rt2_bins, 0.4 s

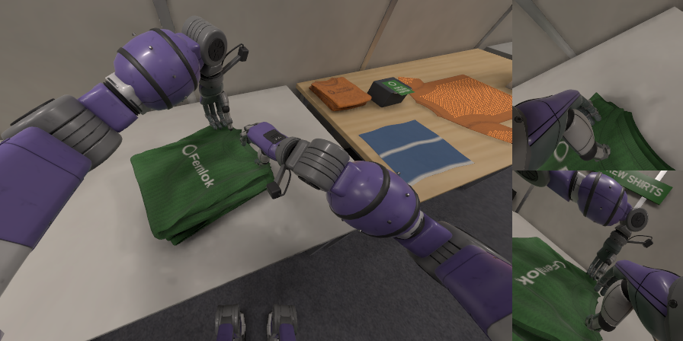R 486 12 925, 39 28 -88, 71 51 48, 46, tips 15 16 124, 21 77 125, 4 77 125, -12 78 122. L 600 96 924, -37 -26 -89, -73 -51 45, 46, tips 15 -16 125, 21 -77 126, 4 -77 125, -12 -78 122. Base. Head 0 54. Camera 169 0 1273, 59 0 -81, 0 -100 0

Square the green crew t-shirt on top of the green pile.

0 121 101 161 115 144 148 20 128 113 128 128 142 128 128 144 128 128 144 128 129 161 161 139 113 115 19 128 143 128 128 113 128 128 112 128 128 112 128 128 128 128 128 128
